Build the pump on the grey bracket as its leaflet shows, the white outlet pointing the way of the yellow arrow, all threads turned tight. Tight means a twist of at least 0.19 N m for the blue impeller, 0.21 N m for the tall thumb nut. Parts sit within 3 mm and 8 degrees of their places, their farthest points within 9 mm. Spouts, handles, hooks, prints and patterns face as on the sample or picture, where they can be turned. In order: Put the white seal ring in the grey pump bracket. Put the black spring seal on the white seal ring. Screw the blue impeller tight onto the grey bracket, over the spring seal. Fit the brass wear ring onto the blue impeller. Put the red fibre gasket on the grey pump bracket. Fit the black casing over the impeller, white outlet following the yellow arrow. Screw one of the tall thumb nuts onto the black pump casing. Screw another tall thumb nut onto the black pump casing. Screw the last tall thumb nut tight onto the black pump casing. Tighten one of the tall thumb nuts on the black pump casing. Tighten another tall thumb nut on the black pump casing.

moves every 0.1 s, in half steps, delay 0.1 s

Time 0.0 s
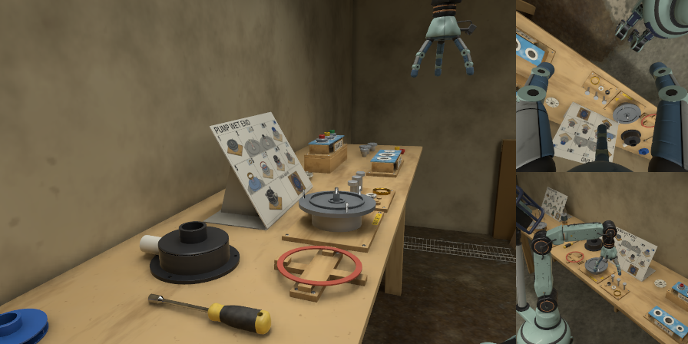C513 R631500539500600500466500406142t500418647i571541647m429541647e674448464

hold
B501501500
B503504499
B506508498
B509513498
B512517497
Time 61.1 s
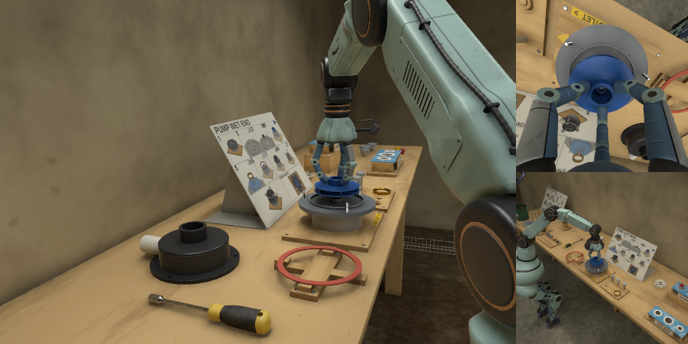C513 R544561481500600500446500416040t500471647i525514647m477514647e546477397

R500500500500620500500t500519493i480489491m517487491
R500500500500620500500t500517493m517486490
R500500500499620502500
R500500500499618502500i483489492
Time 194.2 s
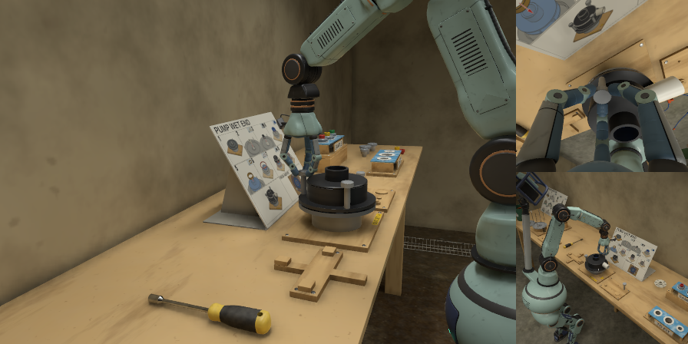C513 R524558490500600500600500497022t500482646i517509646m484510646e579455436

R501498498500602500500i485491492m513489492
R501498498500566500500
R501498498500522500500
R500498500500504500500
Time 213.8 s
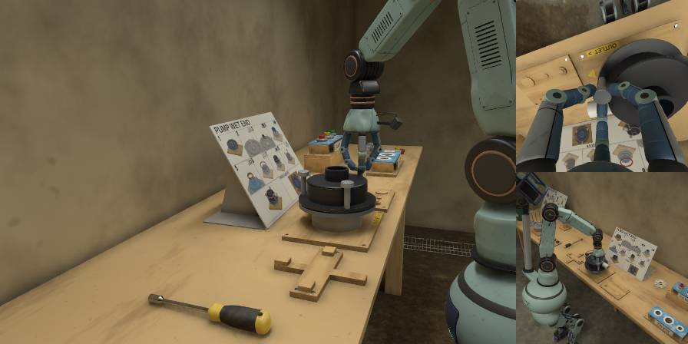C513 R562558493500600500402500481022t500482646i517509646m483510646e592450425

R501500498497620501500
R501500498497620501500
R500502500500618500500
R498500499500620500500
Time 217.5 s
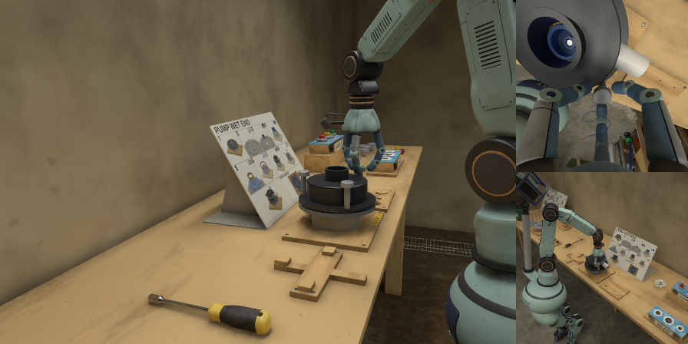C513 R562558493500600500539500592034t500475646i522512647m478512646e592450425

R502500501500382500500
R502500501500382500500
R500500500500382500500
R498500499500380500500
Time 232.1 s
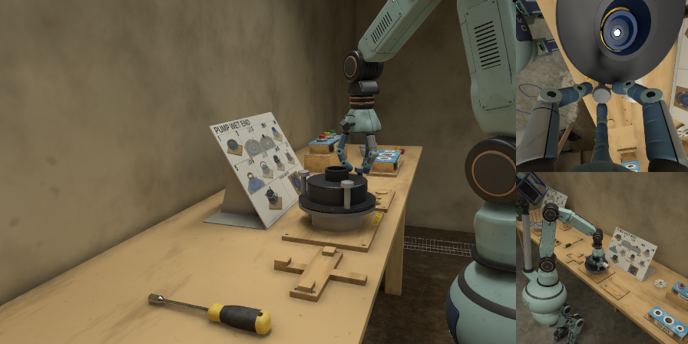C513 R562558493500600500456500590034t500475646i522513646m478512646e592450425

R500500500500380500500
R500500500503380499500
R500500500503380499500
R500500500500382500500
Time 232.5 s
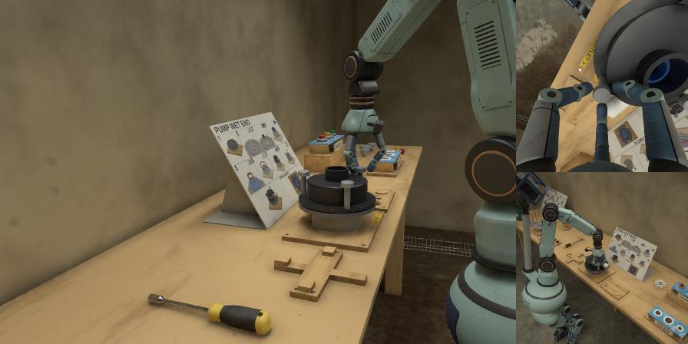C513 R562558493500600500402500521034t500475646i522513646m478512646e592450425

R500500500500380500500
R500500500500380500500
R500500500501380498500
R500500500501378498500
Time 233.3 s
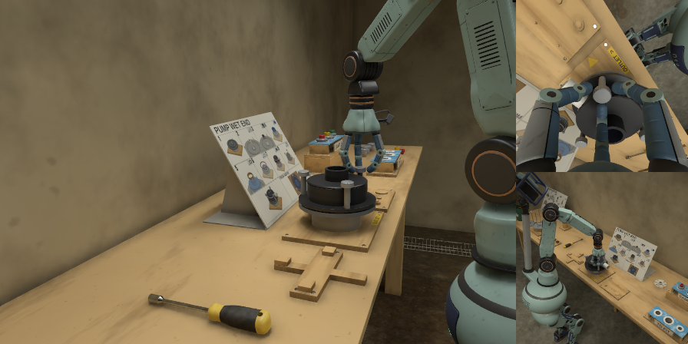C513 R562558493500600500500500400034t500475646i522513646m478512646e592450425

R500500500500474500500
hold
hold
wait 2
R500502500
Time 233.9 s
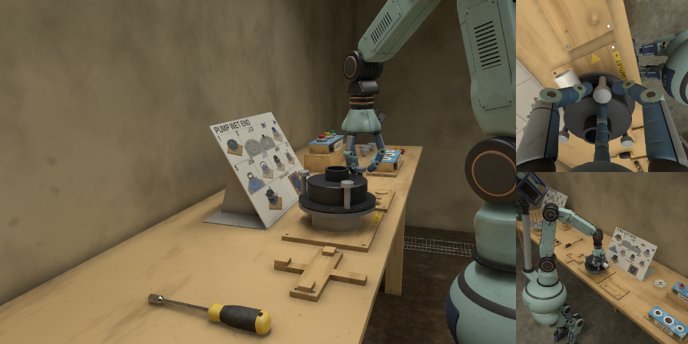C513 R562558493500600500521500402034t500475646i522513646m478512646e592450425

hold
hold
hold
R501500498500502500500t500504500i497498500m504498500
R500500500500506500500
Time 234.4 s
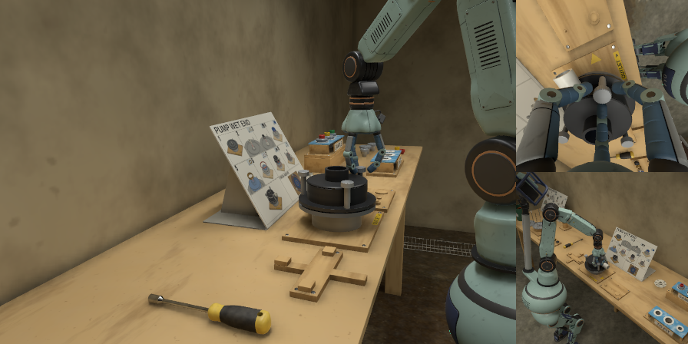C513 R562558493500600500520500402034t500475646i522513646m478512646e592450425

R500500500500508500500m504498500
R500500500500514500500t500504500i497498500m504498500
R500500500500552500500i497498501m504498500
R500500500500596500500t500499501i497498501m500499500
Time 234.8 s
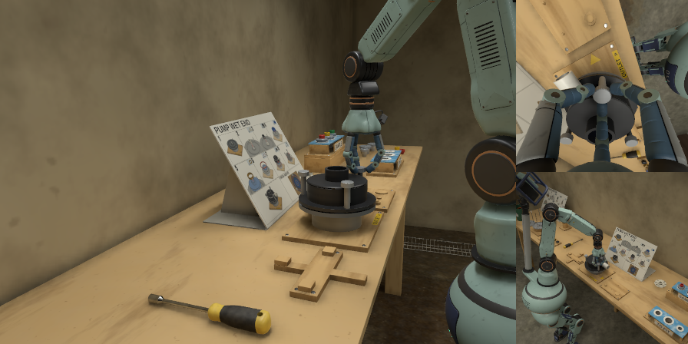C513 R562558493500600500509500400025t500480646i519511646m483510647e592450425

R502500501500618500500t500502499i498499499m503497498
R502500501500620500500t500507497i492496495m509494495
R500500500499620502500t500512494i486493492m515490492
R500500500499622502500t500513494i485492492m517489491
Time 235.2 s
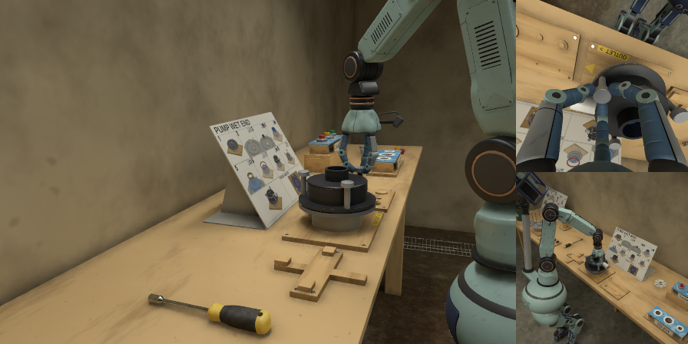C513 R562558493500600500431500427023t500481646i518509646m484511646e592450425

R500500500498622499500m516489491
R500498500498622499500i485493492
R500498500500622500500
R500498500500622500500
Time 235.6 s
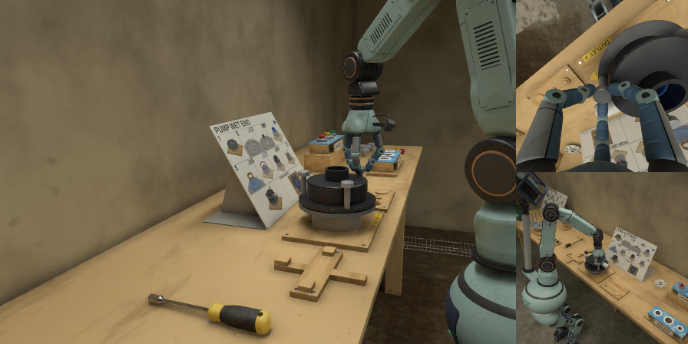C513 R562558493500600500400500510022t500481646i517509646m484510646e591450425

R500498500499618502500
R500498500499622502500
R500498500500620500500
R500498500500622500500i485494493m515488492
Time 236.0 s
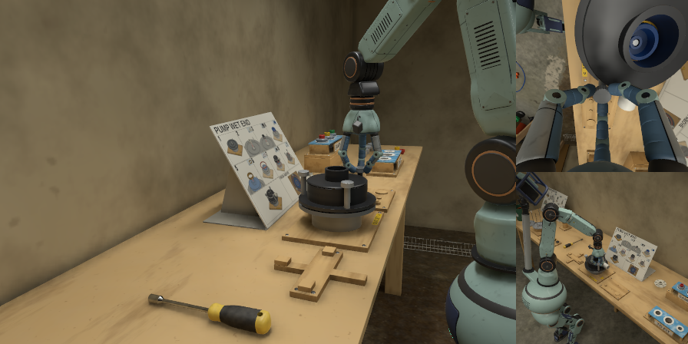C513 R562558493500600500445500584022t500481646i517509646m484510646e592450425

R500498500499622502500
R500498500499620502500
R500498500500618500500
R500498500500620500500
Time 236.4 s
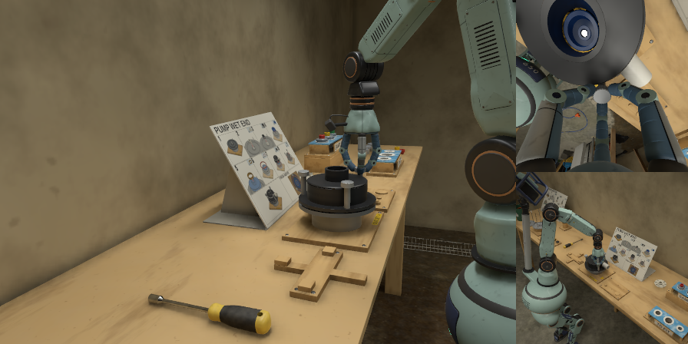C513 R562558493500600500532500595022t500481646i517509646m484510647e592450425

R500498500500620500500
R500498500499620502500
R500498500499622502500
R500498500500622500500
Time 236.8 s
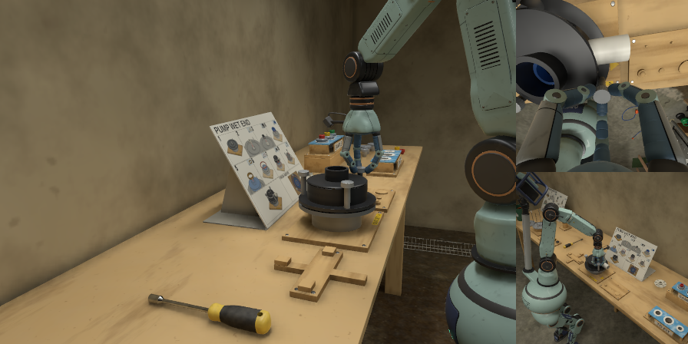C513 R562558493500600500594500535022t500481646i517509646m484510647e592450425

R500498500500620500500
R500498500500620500500
R500498500500620500500
R500498500500612500500
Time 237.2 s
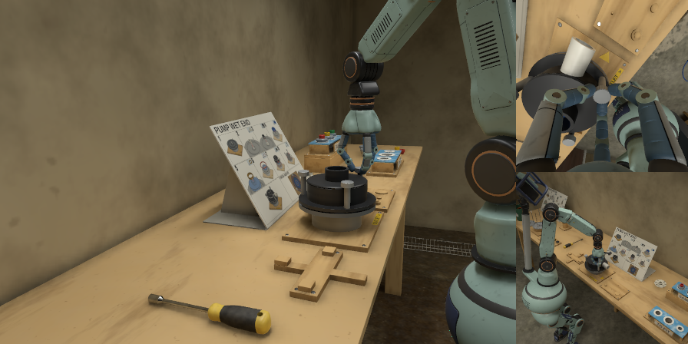C513 R562558493500600500591500458022t500481646i517509646m484509647e592450425

R500498500500572500500
R500498500500526500500
hold
hold
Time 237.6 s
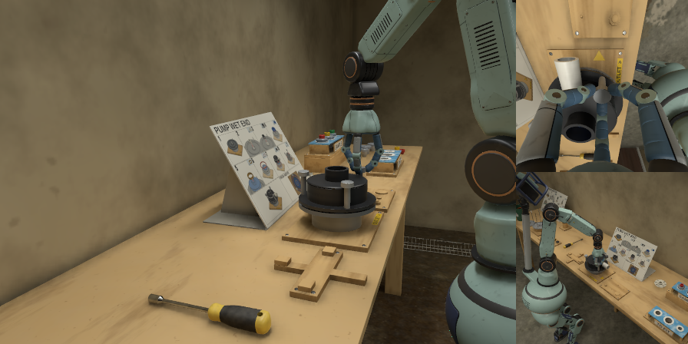C513 R562558493500600500556500417022t500481646i517509646m484509647e592450425

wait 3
R500496500m515488491
hold
hold
Rt500506498i493496497m508494496
R500498500500496500500t500501500i500499500m501500500
R500498500500494500500t500498500i502501500m498501500
R500498500500484500500t500496500i503502500m497502500
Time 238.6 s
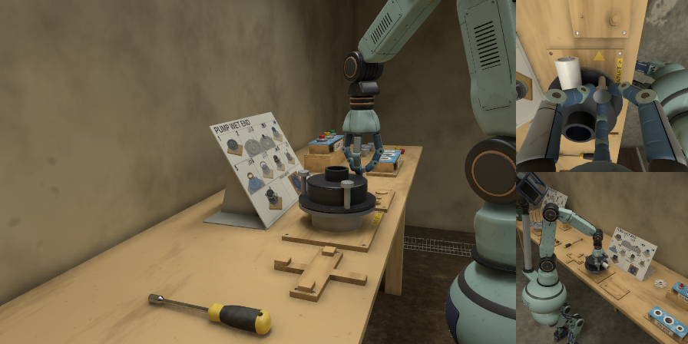C513 R562558493500600500557500418023t500480647i517509646m483510647e592450425

R500500500500444500500i503502499m497502499
R500500500500404500500
R500500500502384501500t500499500i502501500m497502500
R500500500502378501500t500499500i501501501m498501500
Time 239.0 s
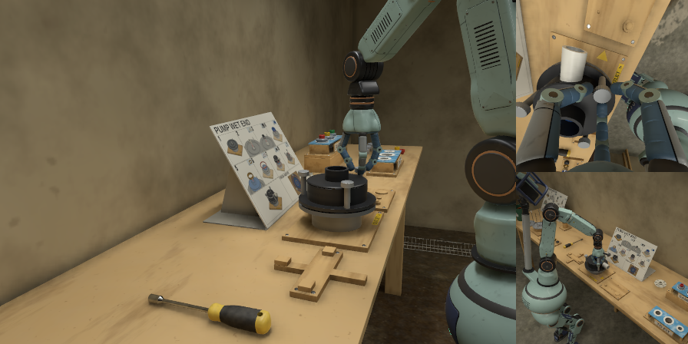C513 R562558493500600500584500446031t500476647i520511646m480512646e592450425

R500500500501378498500t500499500i501501501
R500500500501378498500t500499500
R500502500500382500500
R500500500500380500500
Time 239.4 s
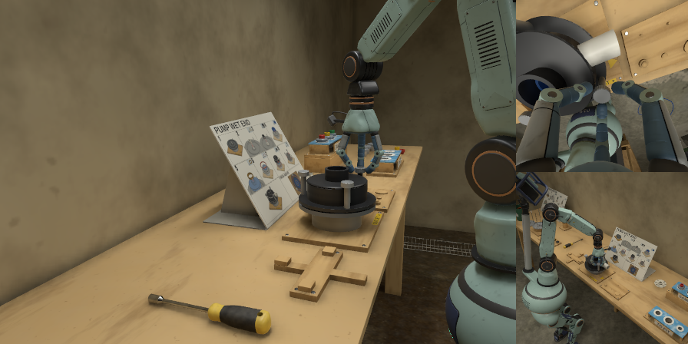C513 R562558493500600500597500523034t500475647i522512646m478513647e592450425

R500500500500380500500
R500500500500380500500
R500500500500380500500
R500500500500378500500
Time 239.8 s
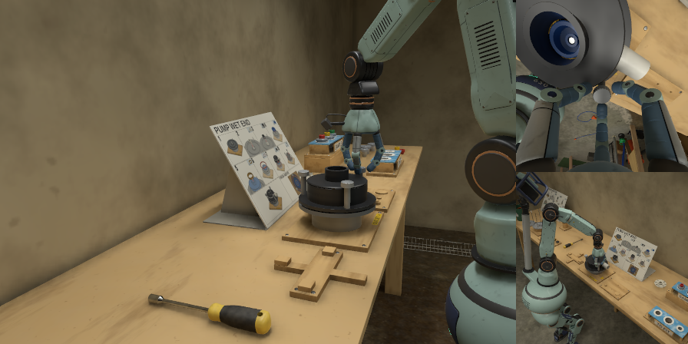C513 R562558493500600500533500594034t500475647i522513646m478513647e592450425

R500500500500380500500
R500500500500382500500
R500500500500380500500
R500500500501380498500
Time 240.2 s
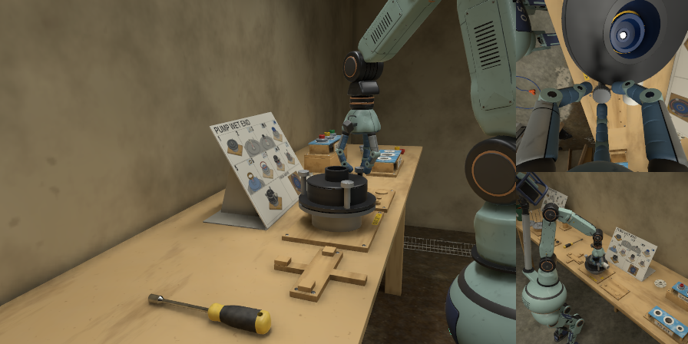C513 R562558493500600500447500585034t500475647i522513646m478513647e592450425

R500500500501382498500
R500500500500380500500
R500500500500378500500
R500500500500380500500
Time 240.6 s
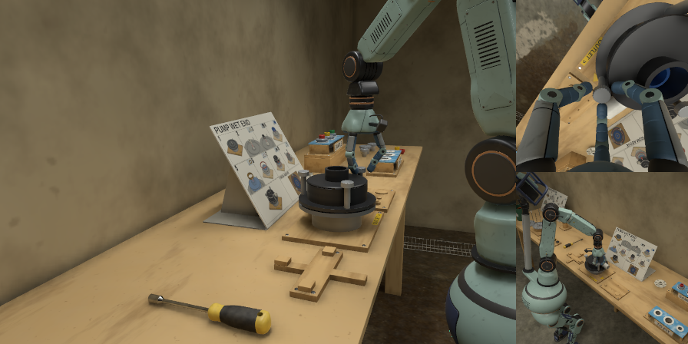C513 R562558493500600500401500511034t500475647i522513646m478513647e592450425

R500500500500380500500
R500500500502380501500
R500500500502380501500
R500500500500380500500
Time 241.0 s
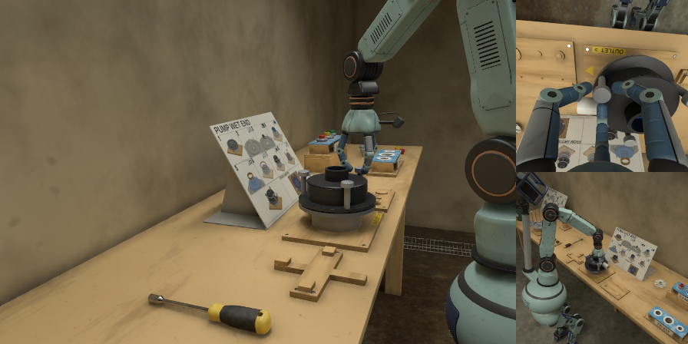C513 R562558493500600500430500429034t500475647i522513646m478513647e592450425

R500500500501380498500
R500500500501390498500
R500500500500430500500
hold
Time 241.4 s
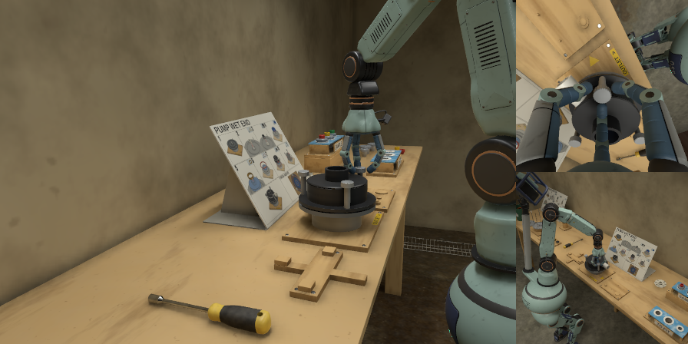C513 R562558493501600500509500400034t500475647i522513646m478513647e592450425

hold
hold
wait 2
R500502500
hold
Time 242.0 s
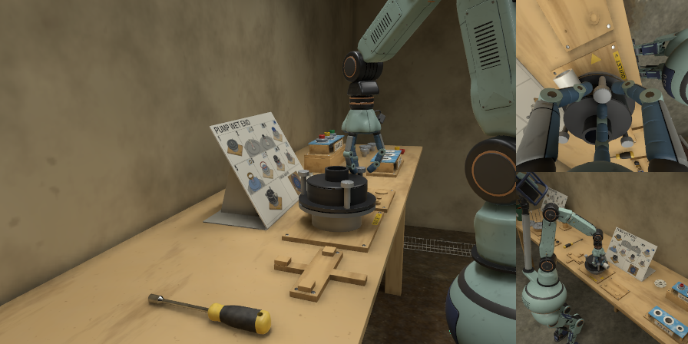C513 R562558493500600500520500402034t500475647i522513646m478513647e591450425

hold
hold
R500500500500502500500t500505500i496498500m504498500
R500500500500504500500
R500500500500506500500t500505500i496498500m504498500
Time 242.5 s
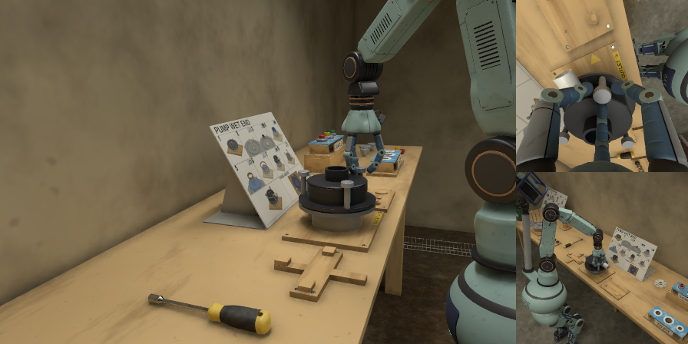C513 R562558493500600500519500402030t500477647i520512647m480512647e591450425

R500500500500516500500t500505500i496497500m504497500
R500500500500554500500t500503500i496497500m504497500
R501500498500594500500t500501499i498499499m501499499
R501500498500614500500t500512494i484492491m515491491
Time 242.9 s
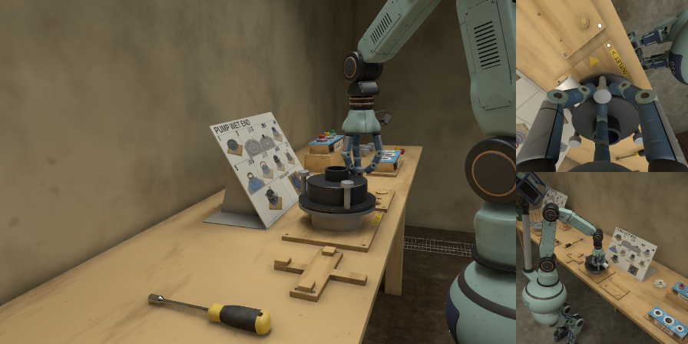C513 R562558493500600500491500400024t500480647i518510647m483510647e591450425

R500500500500620500500t500524487i472485481m527484481
R500500500500618500500t500530481i465481472m534480472
R500498500499620502500
R500498500499618502500t500528482m533480473
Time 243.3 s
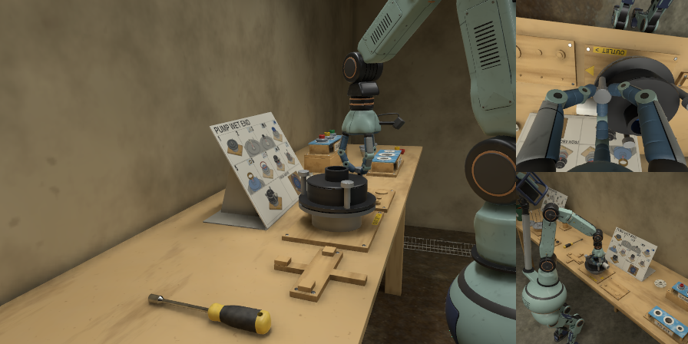C513 R562559493500600500417500444020t500482646i516509646m484509646e592450425

R500498500500614500500
R498498499500594500500
R498498499500572500500
R500498500499562502500
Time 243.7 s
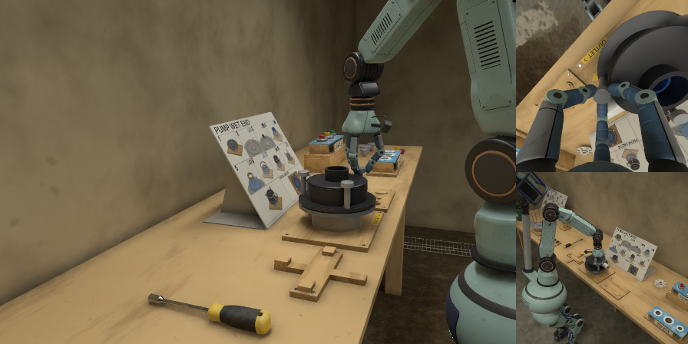C513 R562559493500600500401500517020t500483646i516509646m484510646e592450425

R498498499499560502500
R498498499500560500500
R499498502500560500500
R499498502500558500500
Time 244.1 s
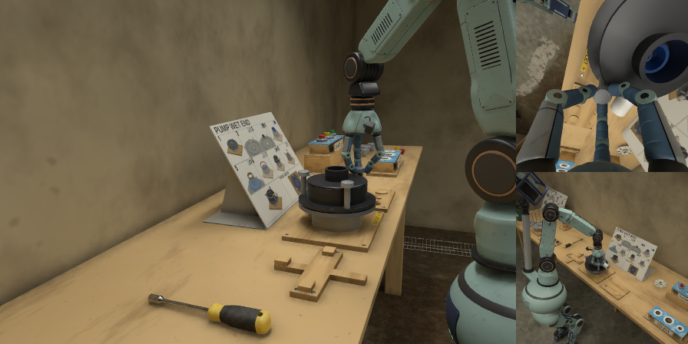C513 R562559493500600500419500559020t500483646i516509646m484510646e592450425

R497498501500558500500
R499498502500560500500
R499498502500560500500
R499498502500560500500
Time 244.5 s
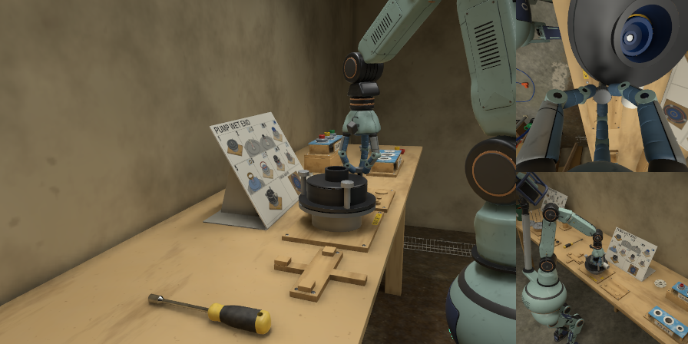C513 R562559493500600500452500588020t500483646i516509646m485510646e591450425

R499498502499560502500
R499498502499560502500
R499498502500560500500
R499498502500562500500
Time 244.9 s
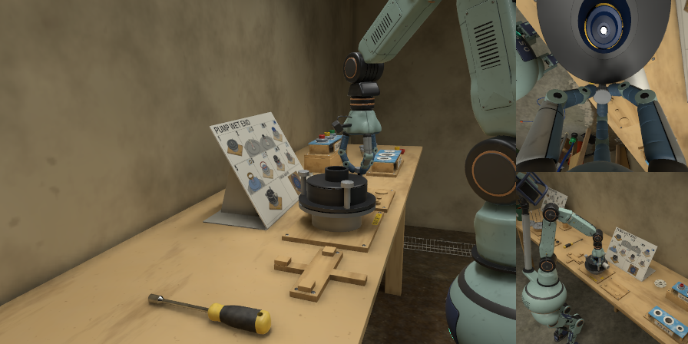C513 R562559493500600500496500600020t500483646i516509646m485510646e591450425

R499498502500560500500
R499498502500560500500
R499498502500560500500
R499498502500560500500
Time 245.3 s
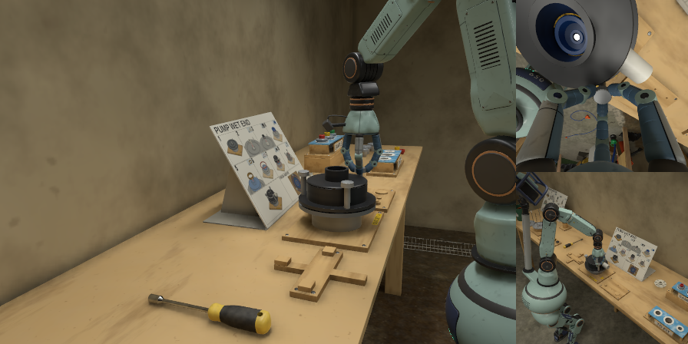C513 R562559493500600500539500592020t500483646i516509646m485510646e591450426

R499498502500562500500i465482473m532479474
R499498502500560500500
R499498502500560500500
R501498503500560500500
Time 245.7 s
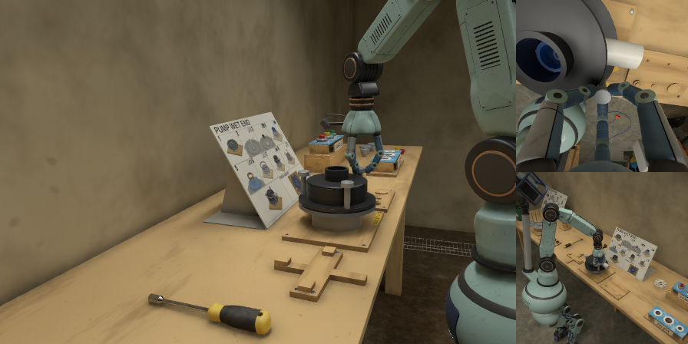C513 R562559493500600500576500565020t500483646i517509646m485510646e591450426

R501496503500558500500
R499498502500544500500i464484473m531477474
R499498502502530501500
R501496503502522501500
